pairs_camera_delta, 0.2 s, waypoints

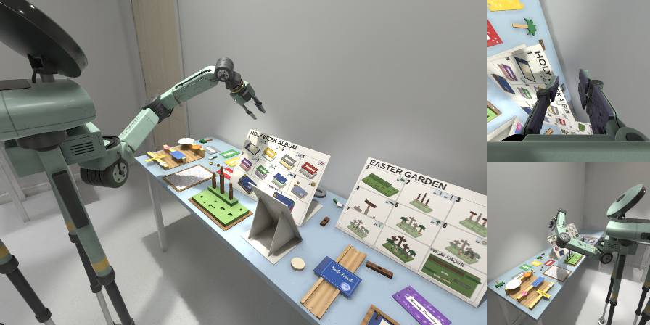R 59 -226 1034, 54 52 66, 70 -71 -3, 35. Base. Camera 1439, 2 -89 -46

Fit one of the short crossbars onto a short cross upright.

position x=+0 y=+0 z=+0 rotation rx=+0.0 ry=+0.1 rz=+0.0 | base forward=+53 left=+15 turn_left=+0.0
